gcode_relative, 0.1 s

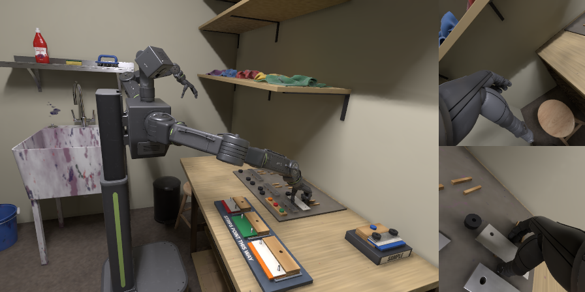R 632 -417 24, 1 0 -100, 100 -7 1, 49, tips 12 8 105, 20 70 105, 5 70 105, -8 34 55, -18 33 50. L 378 448 372, 0 0 -100, -100 0 0, 81, tips 13 10 103, 18 -89 104, 3 -90 105, -11 -90 102, -24 -88 86. Base. Camera -81 -1096 559, 39 86 -31, 92 -40 6

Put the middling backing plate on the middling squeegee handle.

T1 G91 G1 X0.0 Y0.0 Z0.0 A0.0 B0.0 C0.0 S42.1
T1 M100 (thumb) 0.9 5.1 0.0
T1 M100 (index) 0.0 -5.2 0.0
T1 M100 (middle) 0.1 -4.7 0.0
